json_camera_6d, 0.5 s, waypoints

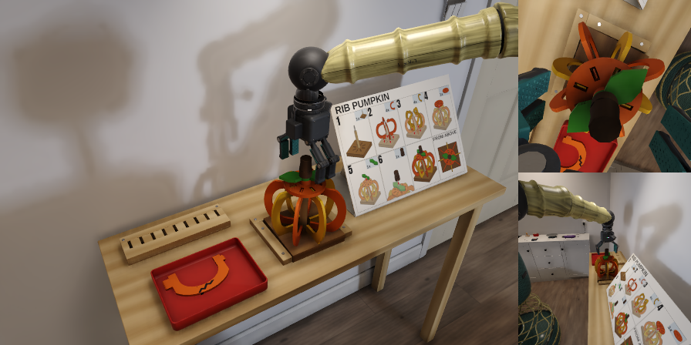R 107 -13 926, 3 82 57, 57 45 -68, 112. Camera 730, -3 -82 -58
{"arm": {"position": [0.107, -0.013, 0.926], "rotation": [0.820, -0.346, 0.456, 0.572, 0.454, -0.684], "gripper": 0.112}}

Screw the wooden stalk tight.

{"arm": {"position": [0.106, -0.029, 0.914], "rotation": [0.819, -0.347, 0.456, 0.573, 0.453, -0.683], "gripper": 0.112}}
